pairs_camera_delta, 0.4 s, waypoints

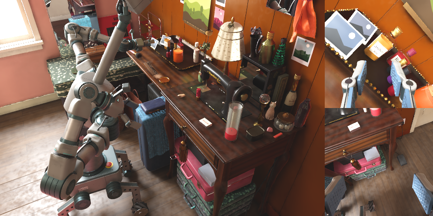R -90 33 987, 75 39 52, 15 67 -73, 96. L -82 -449 1802, 77 -22 60, 56 -21 -80, 38. Base. Camera 1619, -3 -79 -62

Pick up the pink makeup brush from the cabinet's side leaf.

R: position x=+0 y=+1 z=+0 rotation rx=+0.1 ry=-0.1 rz=+0.0 | L: position x=-46 y=-4 z=+25 rotation rx=-10.4 ry=-24.3 rz=-2.1 | base forward=+0 left=+0 turn_left=+0.0
